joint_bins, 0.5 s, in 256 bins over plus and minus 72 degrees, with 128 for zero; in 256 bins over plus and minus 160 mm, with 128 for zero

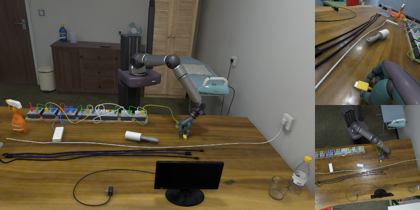R joints -15 77 17 66 120 -72 -4, 600 103 767, 29 -11 -95, -35 -94 0, 7, tips 15 30 124, 17 61 125, 6 44 67, -10 40 59, -21 39 54. Torso joints 735. Base. Camera 1672 -795 1647, -77 47 -43, 49 87 7

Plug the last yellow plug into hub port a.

130 115 128 141 130 131 134 0 131 142 120 131 114 120 128 129 126 127 129 127 128 129 127 128 128 128 128
